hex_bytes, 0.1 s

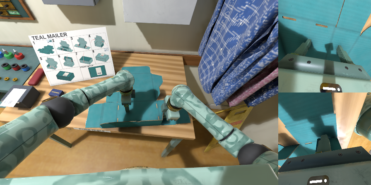R 135 628 295, -17 98 4, 4 5 -100, 0. L -66 641 380, -1 100 0, -3 0 100, 86. Base. Camera 1456, 0 81 58, 100 0 0

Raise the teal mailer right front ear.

7507E382677F83E80BFFF800800800800800800333800800800
